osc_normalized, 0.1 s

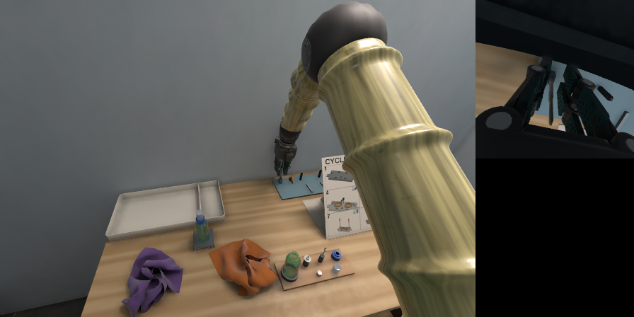R 887 -126 82, 10 3 -99, 29 -96 0, 20. Base. Camera 138 8 677, 81 7 -59, 9 -100 0

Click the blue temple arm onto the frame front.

[0.001, 0.006, 0.002, 0.000, 0.000, 0.000, 1.00, 0.000, 0.000, 0.000]
